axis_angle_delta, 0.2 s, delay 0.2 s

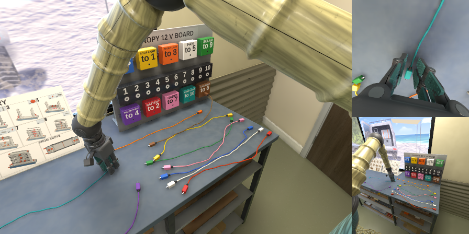R 803 32 872, 7 -14 -99, 93 37 1, 26. Camera 231 162 1439, 64 -54 -55, -66 -75 -3

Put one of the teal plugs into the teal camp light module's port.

position: 0.0 0.0 -0.1; rotation: -1.00 0.10 0.01 0.5; gripper: 0.0
